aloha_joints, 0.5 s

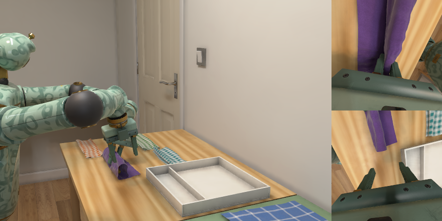R joints 130 49 -108 119 -110 87 -47, 515 -185 112, 19 11 -98, 98 0 19, 67. L joints 110 8 -102 73 -95 101 -58, 517 -6 27, -34 -10 -94, -94 0 34, 15. Torso joints 169. Base. Camera 189 -1307 521, 39 90 -21, 92 -40 -1
[1.912, 0.142, -1.781, 1.281, -1.657, 1.755, -1.021, 0.14, 2.276, 0.856, -1.886, 2.078, -1.920, 1.513, -0.822, 0.61, 0.169, 0.000, 0.000, 0.000]

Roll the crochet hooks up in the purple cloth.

[1.870, -0.028, -1.891, 0.844, -1.525, 2.142, -1.451, 0.09, 2.259, 0.873, -1.906, 2.316, -2.252, 1.438, -0.501, 0.61, 0.169, 0.000, 0.000, 0.000]
